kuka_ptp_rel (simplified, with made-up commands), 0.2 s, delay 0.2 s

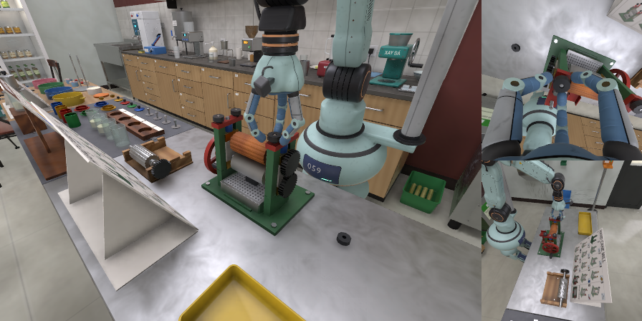R joints -5 2 105 0 62 104, 401 37 228, -1 1 -100, -16 -99 -1, 35, tips 0 -25 146, 22 13 147, -22 13 146. Torso joints 208. Base. Camera 751 278 424, -61 -59 -52, -69 72 -1

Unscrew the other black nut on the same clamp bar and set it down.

PTP_REL {A1 -0.19, A2 -0.16, A3 0.21, A4 -0.39, A5 -0.32, A6 18.82}
GRIP(22.7)
SET_thumb({thumb_x 0.0, thumb_y 1.9, thumb_z 0.0})
SET_index({index_x -1.9, index_y -1.1, index_z -0.4})
SET_middle({middle_x 1.2, middle_y -0.4, middle_z 0.0})
